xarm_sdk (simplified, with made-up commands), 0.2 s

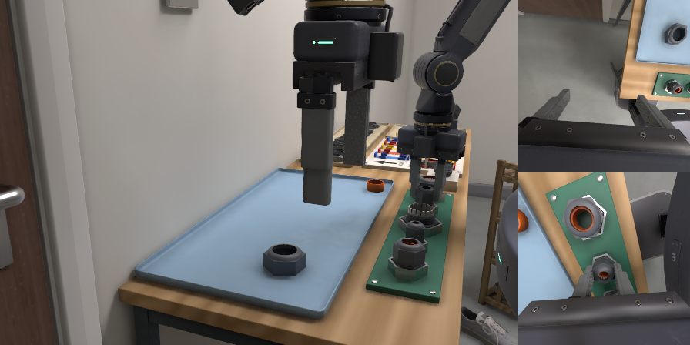R 303 -106 871, 0 0 -100, -97 23 0, 32. L 341 413 1050, 0 0 -100, 0 -100 0, 110. Base. Camera 240 806 1164, 39 -88 -28, -91 -41 -1
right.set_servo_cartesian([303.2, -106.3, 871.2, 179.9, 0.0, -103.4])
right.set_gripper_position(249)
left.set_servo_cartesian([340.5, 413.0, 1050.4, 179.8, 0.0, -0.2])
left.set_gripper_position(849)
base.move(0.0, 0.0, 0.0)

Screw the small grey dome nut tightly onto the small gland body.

right.set_servo_cartesian([303.3, -106.5, 869.9, 180.2, -0.5, -127.9])
right.set_gripper_position(342)
left.set_servo_cartesian([340.7, 412.9, 1050.4, 179.8, 0.0, -0.2])
base.move(0.2, 0.0, 0.0)
